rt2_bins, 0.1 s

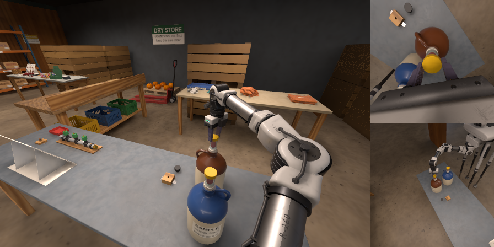R 843 107 345, 1 0 -100, 86 -50 1, 44. Base. Camera 255 33 728, 82 32 -47, 36 -93 0

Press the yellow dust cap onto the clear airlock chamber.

0 128 128 127 128 128 128 175 128 128 128
